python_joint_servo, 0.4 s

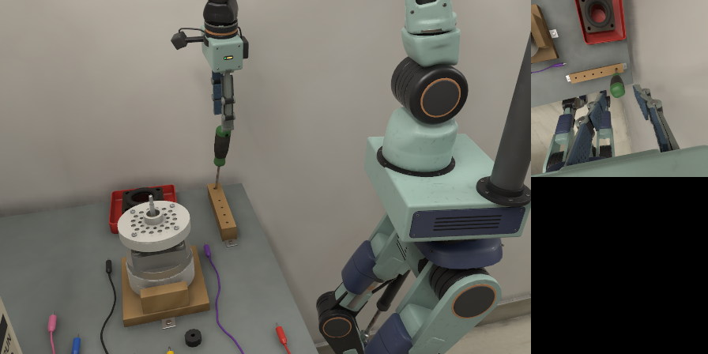R joints -3 8 -21 118 -8 50 -28, 406 -154 239, 3 -17 -99, 26 -95 17, 56. Torso joints 386. Base. Camera 384 810 642, -6 -86 -51, -100 7 0
arm.servo_j([-0.059, 0.143, -0.365, 2.067, -0.137, 0.869, -0.487])
arm.gripper.move(0.056)
torso.move(0.386)
base.move(0.000, 0.000, 0.000)

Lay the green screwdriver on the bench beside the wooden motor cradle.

arm.servo_j([-0.242, 0.472, -0.373, 1.793, -0.309, 1.186, -0.440])
